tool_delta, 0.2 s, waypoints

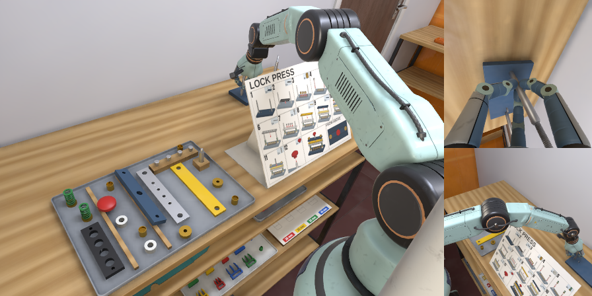R 130 546 1047, -11 91 41, -24 -42 87, 6, tips 0 -9 145, 8 7 147, -11 7 147. Base. Camera 612, 6 64 77, 100 -9 0

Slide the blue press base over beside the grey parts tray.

R510492494500500500522t500521487i469480471m534480469 B500500500
